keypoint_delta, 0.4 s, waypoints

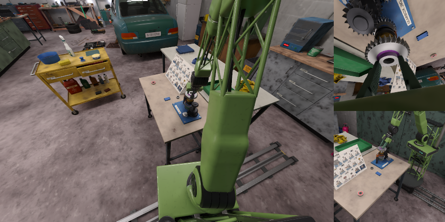R 198 591 701, 2 87 50, -100 0 3, 43. Base. Camera 793, 0 76 65, 100 0 0

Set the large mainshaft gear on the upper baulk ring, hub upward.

R500522499487500500512500499 B500500500
